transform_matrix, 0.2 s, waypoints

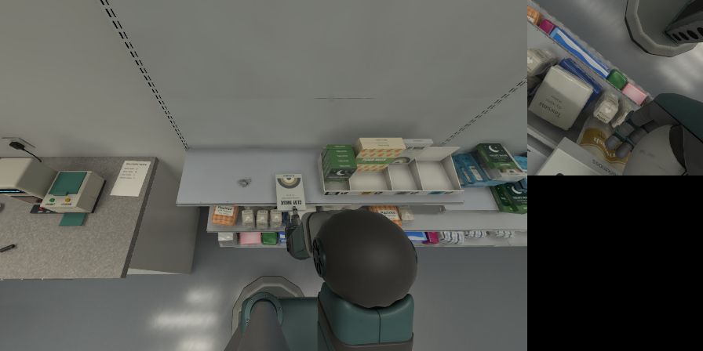R 56 477 120, 5 93 -37, -11 -37 -92, 35, tips 15 22 124, 21 72 125, 4 72 125. Base. Head 90 62. Camera -60 237 890, 0 47 -88, 100 0 0
matrix: 0.993 -0.108 0.048 0.056 -0.085 -0.368 0.926 0.477 -0.082 -0.924 -0.374 0.120; gripper: 0.035; thumb: 0.015 0.022 0.124; index: 0.021 0.072 0.125; middle: 0.004 0.072 0.125
base: 0.000 0.000 0.000
head: 1.569 1.081

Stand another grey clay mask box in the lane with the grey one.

matrix: 0.993 -0.108 0.048 0.055 -0.084 -0.361 0.929 0.497 -0.083 -0.926 -0.368 0.121; gripper: 0.036; middle: 0.004 0.072 0.126
head: 1.567 1.081
